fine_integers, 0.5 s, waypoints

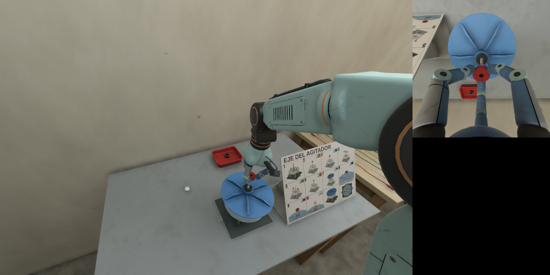R 419 -10 253, 2 -1 -100, 32 95 0, 27, tips 0 -22 146, 19 10 146, -18 11 146. Base. Camera 58 200 721, 79 -9 -61, -12 -99 0
41896,-974,25299,5006,30825,-97,2651,0,-2161,14605,1866,1017,14577,-1805,1054,14650,0,0,0

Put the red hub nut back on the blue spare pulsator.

41896,-894,22063,5030,30675,-92,1161,0,-740,13986,92,174,13674,124,-106,13548,-2,0,0
